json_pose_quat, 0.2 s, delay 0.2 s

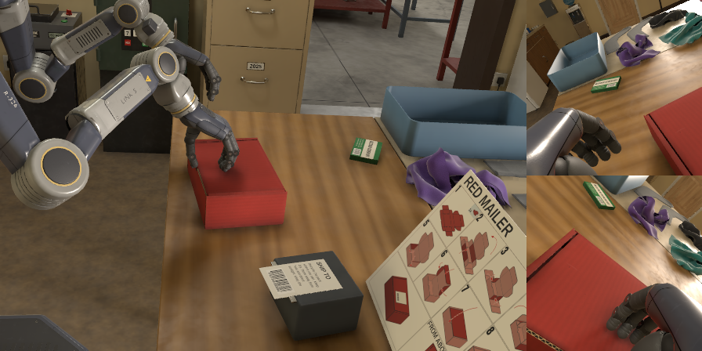R 530 -18 90, -1 0 -100, 99 12 -1, 42, tips 15 18 125, 21 75 125, 4 75 125, -13 76 121, -27 78 110. L 511 175 152, 17 -24 -96, -98 -12 -14, 47, tips 15 -16 125, 21 -77 125, 4 -78 126, -12 -78 121, -28 -80 109. Base. Camera 447 -1111 675, 16 86 -49, 99 -13 9
{"right": {"position": [0.530, -0.018, 0.090], "rotation": [0.005, -0.665, -0.747, 0.002], "gripper": 0.042, "thumb": [0.015, 0.018, 0.125], "index": [0.021, 0.075, 0.125], "middle": [0.004, 0.075, 0.125], "ring": [-0.013, 0.076, 0.121], "little": [-0.027, 0.078, 0.110]}, "left": {"position": [0.511, 0.175, 0.152], "rotation": [0.034, 0.733, -0.663, 0.144], "gripper": 0.047, "thumb": [0.015, -0.016, 0.125], "index": [0.021, -0.077, 0.125], "middle": [0.004, -0.078, 0.126], "ring": [-0.012, -0.078, 0.121], "little": [-0.028, -0.080, 0.109]}, "base": [0.000, 0.000, 0.000]}

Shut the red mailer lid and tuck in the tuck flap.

{"right": {"position": [0.529, -0.019, 0.091], "rotation": [0.006, -0.665, -0.747, 0.006], "thumb": [0.015, 0.018, 0.124], "index": [0.022, 0.075, 0.125], "middle": [0.005, 0.076, 0.125], "little": [-0.027, 0.077, 0.110]}, "left": {"position": [0.519, 0.171, 0.153], "rotation": [0.037, 0.735, -0.664, 0.135], "gripper": 0.040, "thumb": [0.015, -0.022, 0.125], "index": [0.021, -0.072, 0.125], "middle": [0.004, -0.073, 0.126], "ring": [-0.012, -0.073, 0.121], "little": [-0.027, -0.076, 0.109]}}
